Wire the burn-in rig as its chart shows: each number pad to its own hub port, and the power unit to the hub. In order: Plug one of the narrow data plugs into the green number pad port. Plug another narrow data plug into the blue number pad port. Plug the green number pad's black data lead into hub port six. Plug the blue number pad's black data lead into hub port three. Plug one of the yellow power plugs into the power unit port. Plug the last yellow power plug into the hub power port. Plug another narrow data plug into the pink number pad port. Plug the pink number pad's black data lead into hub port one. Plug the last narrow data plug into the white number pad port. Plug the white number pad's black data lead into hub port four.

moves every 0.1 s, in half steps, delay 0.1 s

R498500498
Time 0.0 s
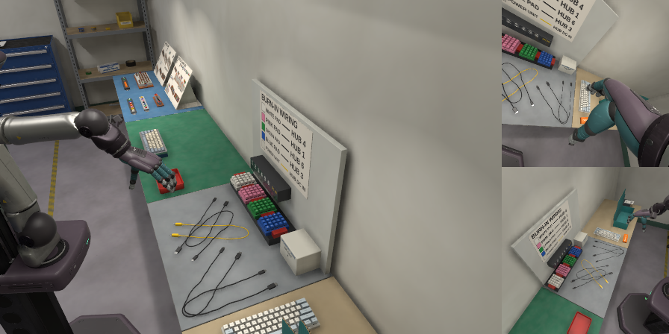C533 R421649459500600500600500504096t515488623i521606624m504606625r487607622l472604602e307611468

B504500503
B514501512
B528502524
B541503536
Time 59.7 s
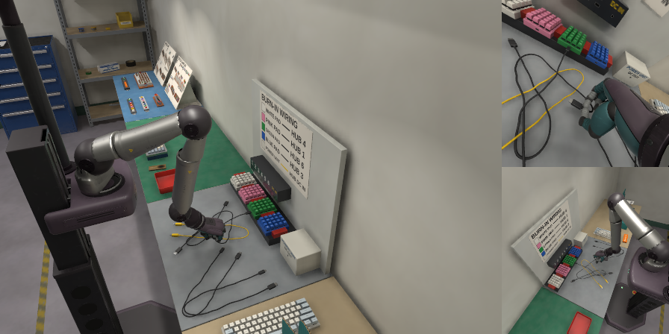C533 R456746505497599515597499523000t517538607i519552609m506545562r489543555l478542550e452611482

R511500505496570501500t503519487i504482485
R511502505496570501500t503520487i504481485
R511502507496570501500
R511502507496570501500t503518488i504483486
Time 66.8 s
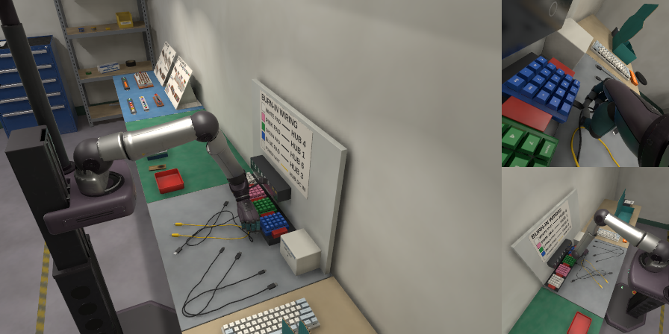C533 R493749517506600493535491407000t515539607i519552609m506545562r489543555l478542550e455626506

R496498499
R494498497
hold
Rt504518488i504482486
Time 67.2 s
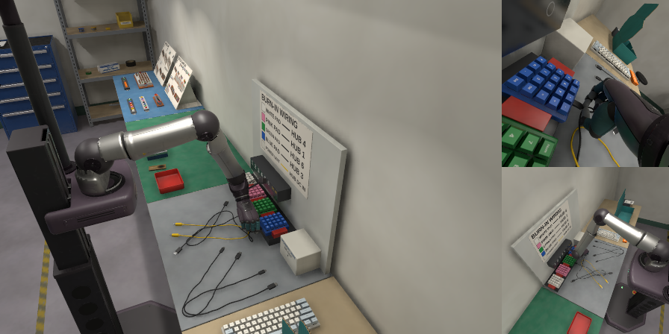C533 R493749517507600493535491407000t516539607i519552609m506545562r489543555l478542550e455625506

R496498499t503514491i503486489m500500499
Rt503513492i503486490
Rt504515490i504484488
Rt504517489i504483487m500500501
Rt504519487i504481485
Rt504520486i505481484
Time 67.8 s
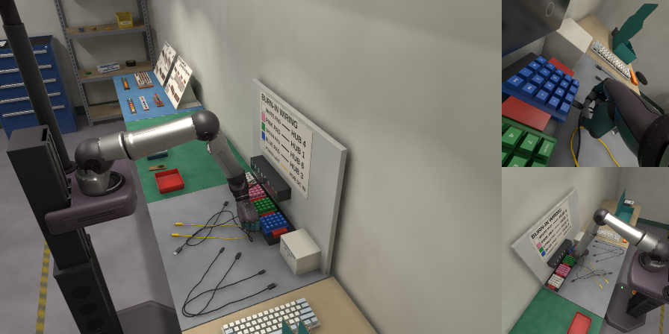C533 R493749517507600493536491407000t516538607i519552609m506545562r489543555l478542550e455625505

Rt504517488i504483486m500500501r500499501l500499501
Rt502508495i501494493m500499505r500498504l501498504
Rt501496500i499508498m500500507r500498508l501498507
Rt501490500i498513499m500499506r500499506l501499505
Rt501488501i498513500
Rt500492501i499508501m500500502r500500502l500500502
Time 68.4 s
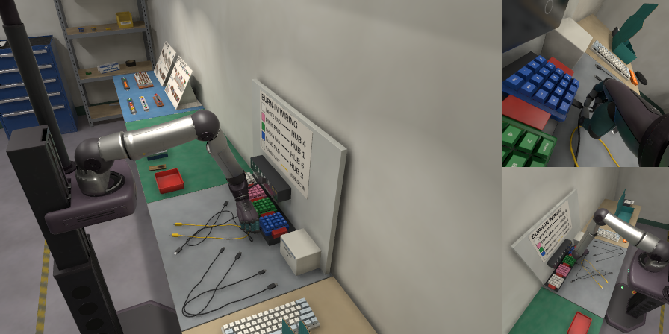C533 R493749517507600493536491407000t517536606i518558607m507545569r490541562l479540556e455625505

Rt500498500i500502500m500499505r500500502
hold
R498490498r500500502l500500501
R496476497
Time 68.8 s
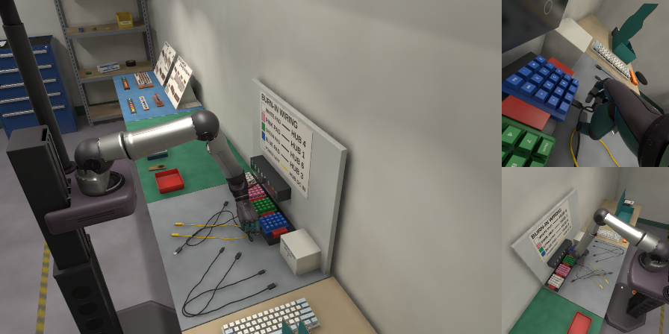C533 R493749517507600493536491407011t517529607i518566608m507543574r490541564l478540558e455625505

R486458500r500499501
R469446506
R449446525502492500500l501499501
R430454552504478497500
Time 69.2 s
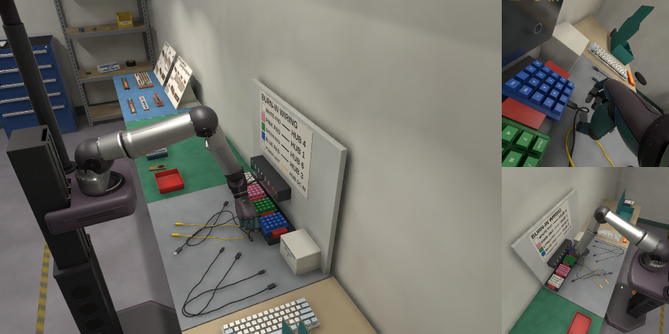C533 R491744517507600493536491407010t517529607i518566608m507543574r490541566l478540559e454620505

R421468577507462495500e476456535
R422482595509450493500e476468546
R429494602513442492500
R437502603513438492500
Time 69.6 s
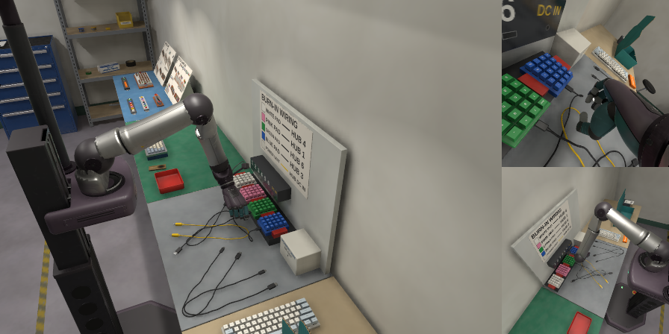C533 R480738528510599498551493414010t517529607i518566608m507543574r490540566l479539560e450612509

R441510603515436494500
R445516602515434494500
R447526602518436496500
R449534604516440498500
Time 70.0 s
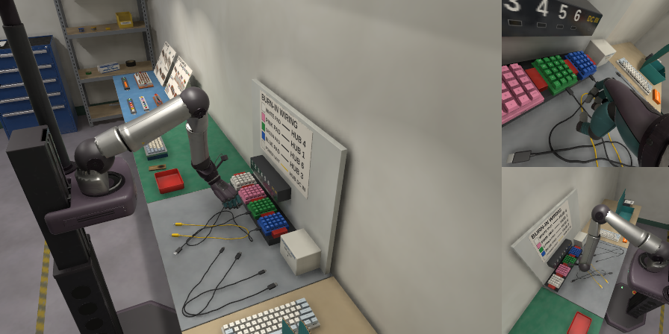C533 R471739544513599508575496434010t517529607i518566608m507543574r490540566l479539560e447611518

R454544595514450500500
R464550581510462501500e502554534
R475552558508476501500
R484548534
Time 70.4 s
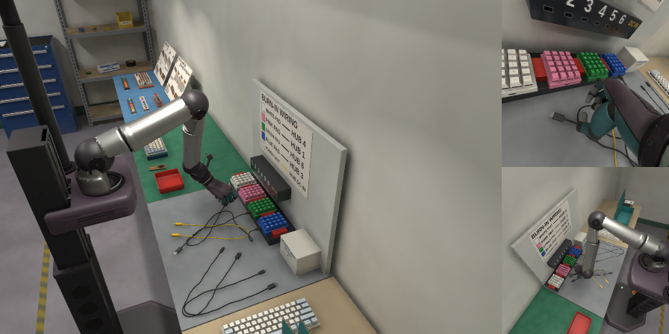C533 R462746563509597521593499464010t517529607i518566608m507543574r490540566l479539560e445617526

R492536515
R495520505
hold
hold
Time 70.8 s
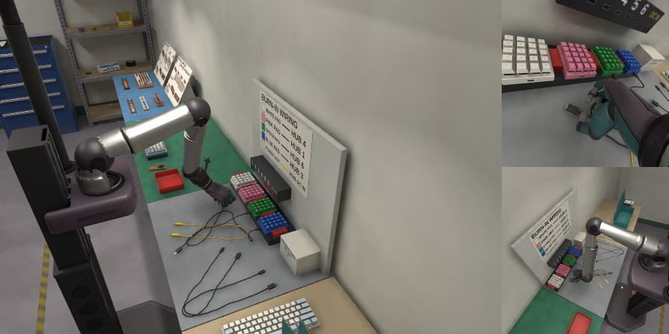C533 R460753568507597523595500469010t517529607i518566608m507543574r490540566l479539560e446624529

hold
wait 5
R502510498
R502522498500498498500
R502532498
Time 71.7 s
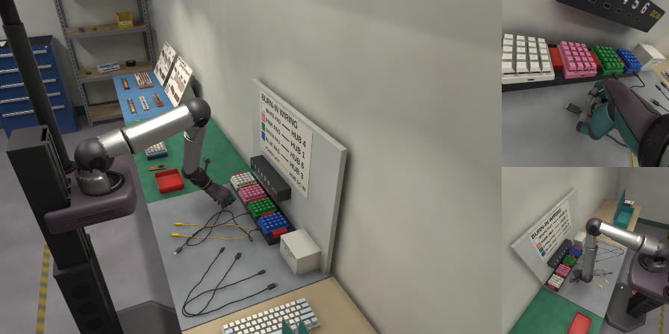C533 R460753568507597523595500469010t517529607i518566608m507543574r490540566l479539560e446624529

R499532496
R499526496
R499516496
R498508498
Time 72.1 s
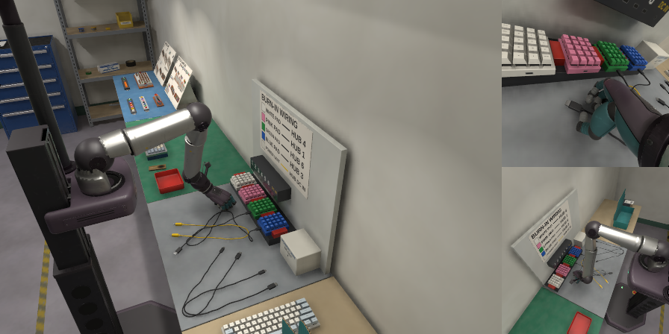C533 R461758568508597523595499470010t517529607i518566608m507543574r490540566l479539560e446629530

hold
hold
hold
Rt500505500i500495500
hold
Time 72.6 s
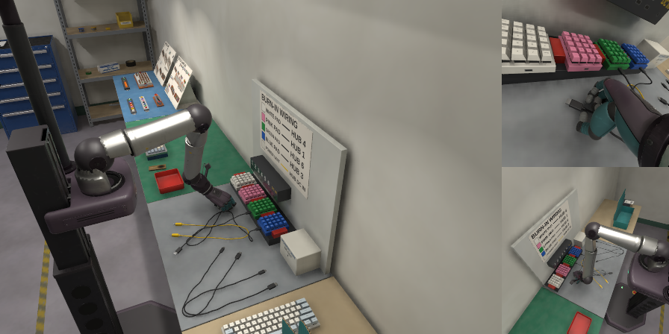C533 R461760568508597523595499470010t517529607i518566608m507543574r490540566l479539560e446631530

Ri500495500
Ri500495500
Ri501495500
Rt500501500i501495500
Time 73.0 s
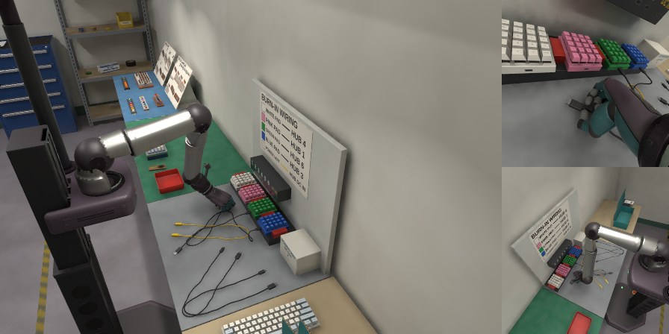C533 R461760568508597523595499470003t517534607i518560608m507543574r490540566l479539560e446631530

Rt500502500i501495500
Rt500503500i500495500
Rt500503500i500496500
Rt500504500
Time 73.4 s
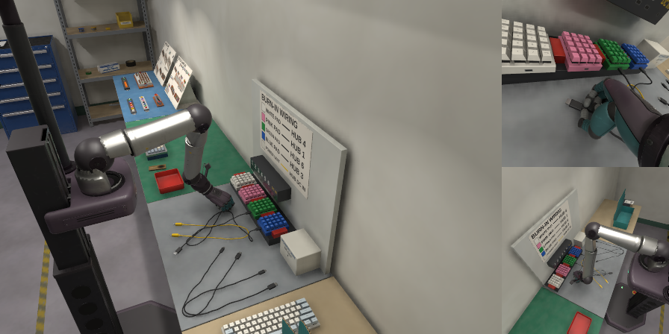C533 R461760568508597523595499470000t517535607i519555608m507543574r490540566l479539560e446630530

Rt501502498i501496498
Rt501504497i501494497m500500498r500500499l500500499
Rr500500498l500501498
Rm500500497
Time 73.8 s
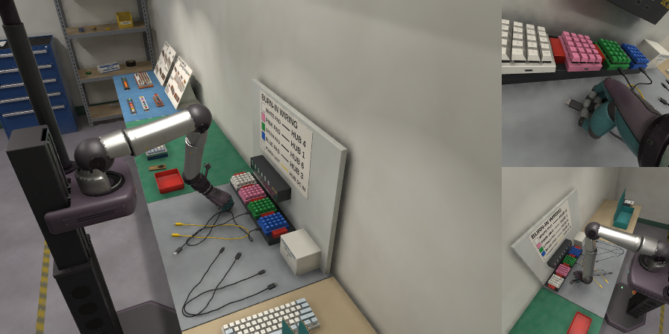C533 R461760568508597523595499470000t518537607i519552608m507543574r490540566l479539560e446630530

Rr500500498l500501498
hold
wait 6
R500488498
R500476498
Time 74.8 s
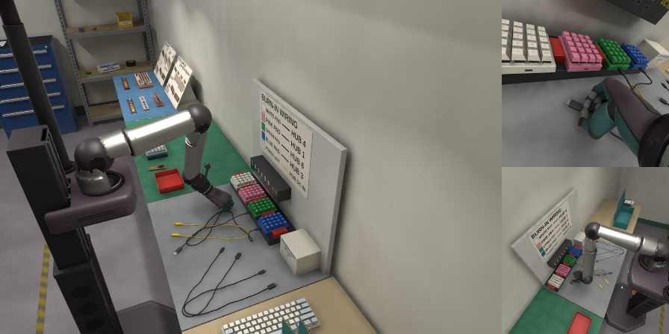C533 R461760568508597523595499470000t518536606i519551608m507543571r490540563l478540557e446630530

R500462498
R497456496
R499456496
R499460496
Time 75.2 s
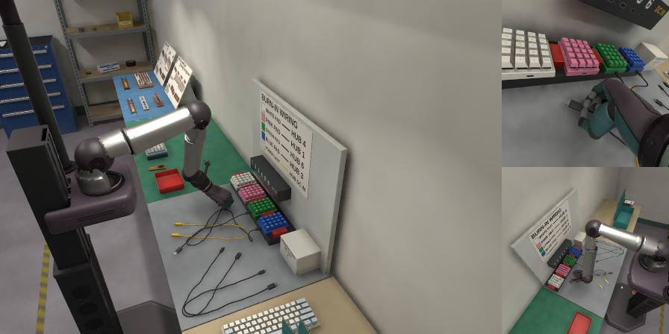C533 R461755568508597523595499470000t518536607i519551608m507543571r490540563l478540557e446626529

R500472498
hold
hold
hold
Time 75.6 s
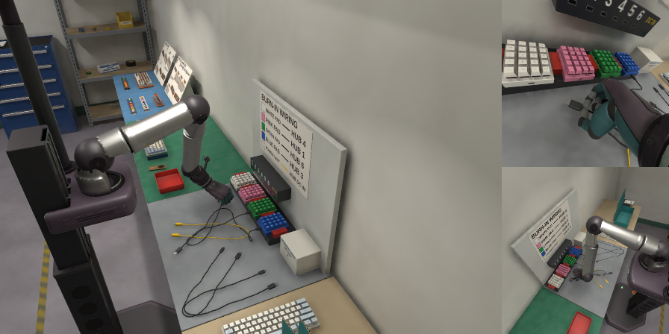C533 R461750568508597523595499470000t518536607i519551608m507543571r490540563l478540557e445621528

hold
R500484498500502500500
R501468496500508500500
R503446492502518500500
R506432483502530498500
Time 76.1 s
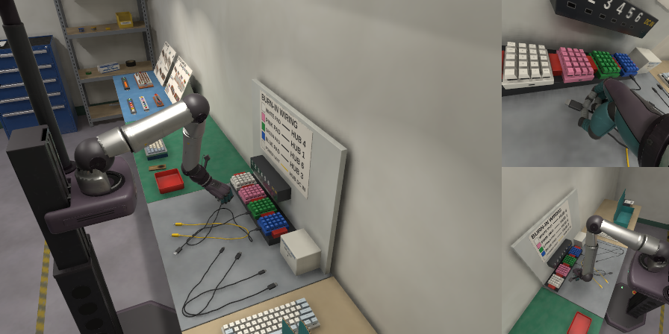C533 R461748568508597523595499469000t518536607i519551608m507543571r490540563l478540557e445619528

R511422474501544496500
R516418468499554496500e491448477
R523420459499562496500
R528424450499566496500
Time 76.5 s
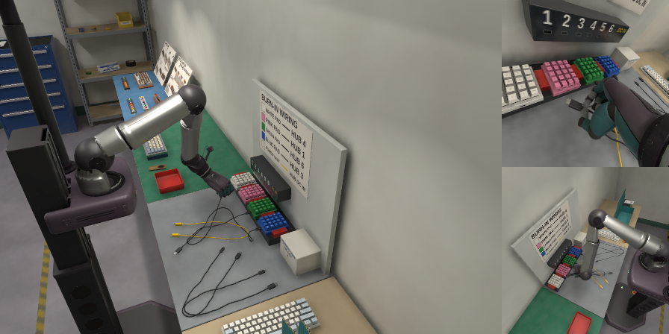C533 R463736565515597521586498449000t518536606i519551608m507543571r490540563l478540557e443611526

R533430443497568494500
R537438441497570494500
R542446436497570496500
R550452433497570496500
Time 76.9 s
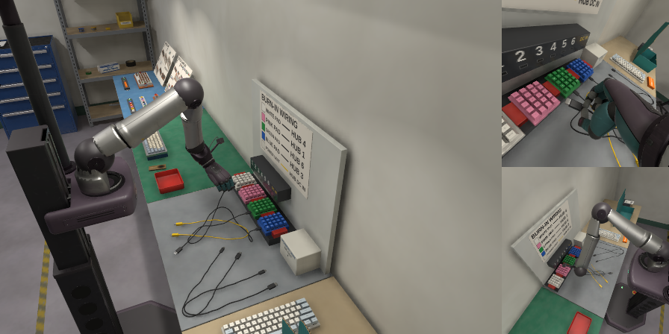C533 R468724556524596513561495421000t518536606i519551608m507543571r490540563l478540557e442604521

R556462432497566496500
R560472436496560497500
R562488448496548497500
R559500460498538498500
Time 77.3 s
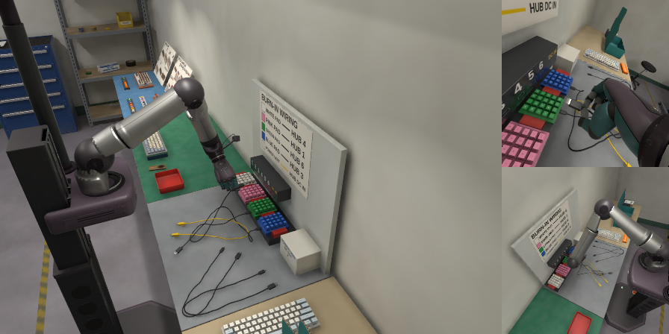C533 R476718546529596503530494405000t518536606i519551608m507543571r490540563l478540557e444603516

R549508477
R537508491500512500500
R522506499
hold
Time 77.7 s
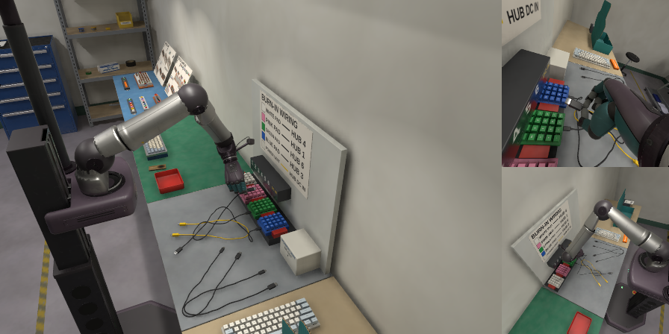C533 R486718540529596495509492401000t518536606i519551608m507543571r490540563l478540557e447607514

hold
hold
hold
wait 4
R510498499499496504500
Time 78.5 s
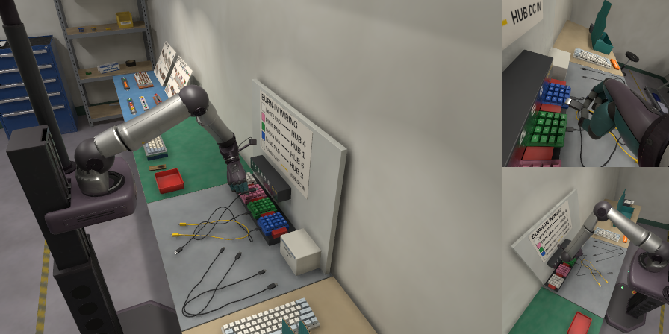C533 R488719540529596495509492401000t518536606i519551608m507543571r490540563l478540557e447608514

R520498501499492510500
R535496505498488516500
R541498507498486518500
R541496509498488516500
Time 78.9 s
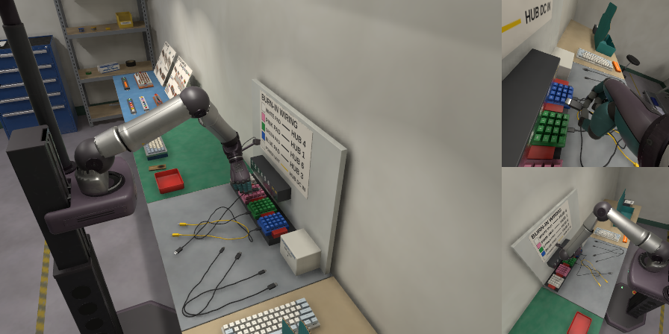C533 R491718541524597495514492401000t518536606i519551608m507543571r490540563l478540557e448609513

R535498507499490510500
R525498505
R515498504
R508498501
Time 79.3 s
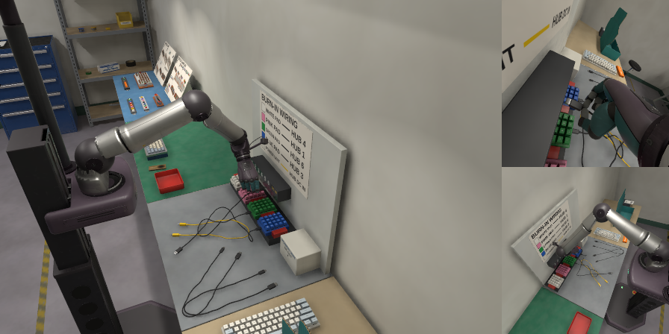C533 R497718543518598496520492402000t518536606i519551608m507543571r490540563l478540557e449612513

hold
hold
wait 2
R499498494499492504500
R501498492497486506500
